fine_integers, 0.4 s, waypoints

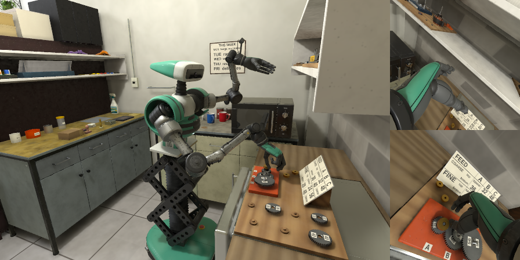R 554 -55 925, 0 -1 -100, 100 3 0, 25, tips 14 30 123, 24 70 125, 7 71 125, -10 40 66, -22 39 60. L 470 210 1399, 73 -55 -41, -59 -81 4, 96, tips 15 12 123, 21 -106 124, 4 -106 125, -13 -107 122, -28 -104 102. Base. Camera 593 -1079 1409, -39 88 -28, 92 40 -3
55395,-5461,92516,21824,22544,-115,2528,1386,3003,12303,2363,7003,12515,676,7059,12517,-969,4005,6620,-2153,3898,5986,47017,20984,139878,22608,-7055,14402,9600,1504,1198,12309,2111,-10566,12423,397,-10620,12530,-1256,-10687,12155,-2815,-10438,10222,0,0,0

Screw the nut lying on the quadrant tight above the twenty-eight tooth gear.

53778,-6175,92379,21797,22562,-140,3264,1408,2330,12462,2362,7009,12513,679,7065,12514,-971,4007,6635,-2135,3898,5989,46958,21054,139889,22608,-7051,14409,9600,1503,1198,12309,2112,-10566,12423,397,-10620,12530,-1256,-10687,12155,-2815,-10438,10222,-19,1,4
